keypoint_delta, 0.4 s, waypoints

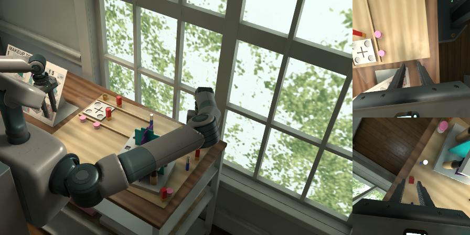R 163 1265 1337, -1 100 -9, -99 0 14, 40. L -537 1234 1485, 9 99 -5, -51 0 -86, 40. Base. Camera 1372, 3 64 77, 100 -5 0

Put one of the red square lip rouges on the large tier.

R500538496502499501501499497 B500500500
